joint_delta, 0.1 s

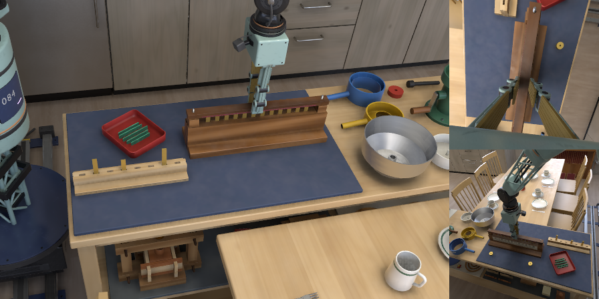R joints -8 46 94 0 40 -22, 856 118 149, 0 0 -100, -50 87 0, 27. Torso joints 166. Base. Camera 1019 -1042 1081, -14 70 -69, 96 27 8

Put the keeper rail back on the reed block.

R500501500500498495519 B500500500
